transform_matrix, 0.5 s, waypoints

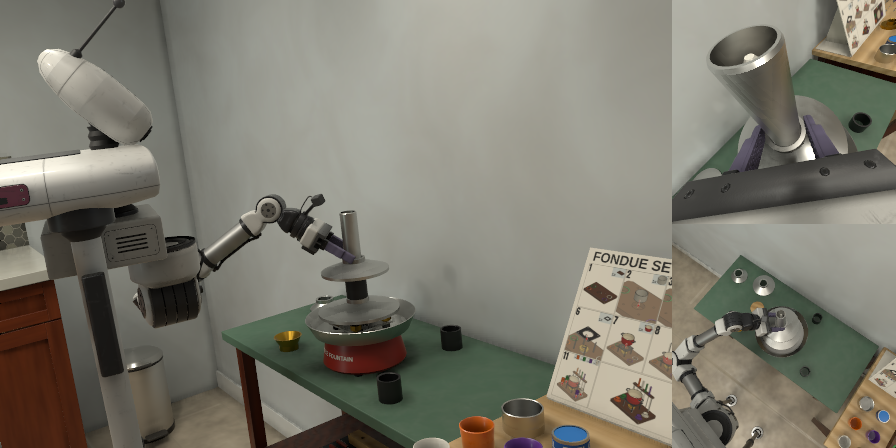R 690 166 272, 71 -40 -58, -50 -87 -1, 54. Base. Camera 124 -1309 652, 34 92 -19, 93 -36 -11
matrix: 0.501 -0.496 0.710 0.690 -0.293 -0.868 -0.400 0.166 0.814 -0.008 -0.580 0.272; gripper: 0.054
base: 0.000 0.000 0.000

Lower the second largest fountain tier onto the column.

matrix: 0.502 -0.494 0.710 0.692 -0.294 -0.870 -0.397 0.167 0.813 -0.009 -0.582 0.235; gripper: 0.040
